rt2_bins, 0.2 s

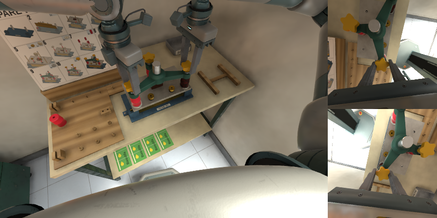R 515 -190 187, 0 0 -100, 93 36 0, 47. L 456 33 187, 0 0 -100, -85 -53 0, 47. Base. Camera 123 -15 548, 51 -10 -85, -20 -98 0

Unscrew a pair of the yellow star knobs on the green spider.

0 128 127 128 128 128 216 181 128 128 128 127 128 217 181 128 128 128
